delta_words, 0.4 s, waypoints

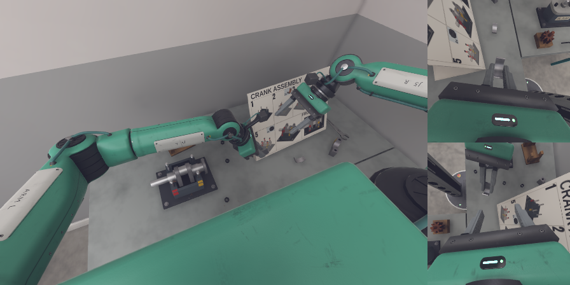R 248 444 409, -56 82 -15, -44 -14 89, 72. L 170 535 345, 66 75 5, 7 0 -100, 19. Base. Head -22 54. Camera 683, 0 81 59, 100 0 0

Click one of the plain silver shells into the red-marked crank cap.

R right 0 L left 59 up 60 away 92 ccw 18 close 6 B500500500 E500500
